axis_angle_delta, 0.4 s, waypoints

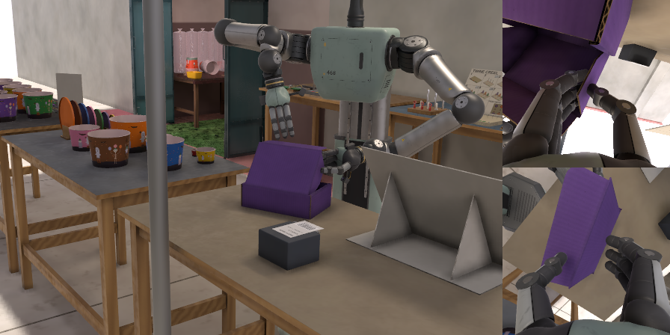R 567 -33 243, 4 27 -96, 90 41 16, 60, tips 0 -40 144, 23 38 147, 0 38 147, -23 38 146. L 557 98 138, 90 -42 -15, 39 90 -19, 0, tips 0 9 144, 23 -4 146, 0 -5 147, -23 -7 147. Base. Camera 2277 805 625, -84 -47 -25, -49 87 1

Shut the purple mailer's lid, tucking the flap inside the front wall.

right position: -0.4 1.6 -2.2; rotation: 0.34 0.82 -0.46 13.9; gripper: 6.0; thumb: 0.0 -0.1 0.0; index: 0.0 0.0 0.0; middle: 0.0 0.0 0.0; ring: 0.0 0.0 0.0
left position: 0.0 -0.1 0.0; rotation: -0.92 -0.29 -0.26 0.4; thumb: 0.0 -2.2 -1.1; index: 0.0 1.4 -0.7; middle: 0.0 2.2 -1.3; ring: 0.0 2.2 -1.3
base: 0.0 0.0 0.0
